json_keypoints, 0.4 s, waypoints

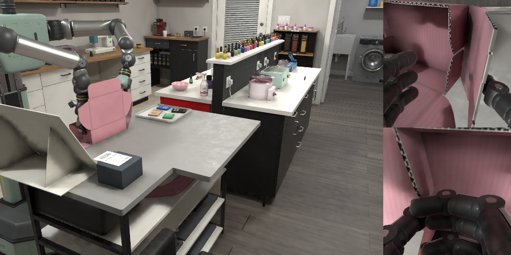R 556 -76 41, 0 -1 -100, -3 100 -1, 0, tips 0 -15 140, 23 -20 113, 0 -13 123, -23 -18 109. L 569 138 119, 2 -48 -88, 12 87 -47, 67, tips 0 44 145, 23 -41 146, 0 -41 146, -23 -41 147. Base. Camera 1582 -1079 588, -41 84 -36, 90 44 1
{"right": {"points": [555.9, -74.6, 161.3, 556.5, -86.0, 41.4, 556.0, -66.0, 41.2], "thumb": [0.0, -14.7, 140.2], "index": [23.0, -19.6, 112.9], "middle": [0.0, -13.1, 122.7], "ring": [-23.0, -18.1, 108.7]}, "left": {"points": [566.8, 195.8, 224.5, 574.4, 176.2, 98.6, 564.1, 100.6, 139.6], "thumb": [0.0, 43.6, 145.0], "index": [23.0, -40.6, 146.5], "middle": [0.0, -40.7, 146.5], "ring": [-23.0, -40.5, 146.7]}, "base": [0.0, 0.0, 0.000]}

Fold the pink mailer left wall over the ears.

{"right": {"points": [552.8, -77.4, 151.6, 552.4, -87.5, 31.6, 552.1, -67.5, 31.6], "thumb": [0.0, -8.2, 136.9], "index": [23.0, -14.0, 121.8], "middle": [0.0, -15.2, 122.9], "ring": [-23.0, -13.8, 116.8]}, "left": {"points": [565.9, 167.6, 231.7, 574.4, 148.5, 105.9, 564.4, 73.2, 146.0], "thumb": [0.0, 42.4, 145.0], "middle": [0.0, -41.0, 146.5], "ring": [-23.0, -40.8, 146.7]}, "base": [-0.2, 0.0, 0.000]}
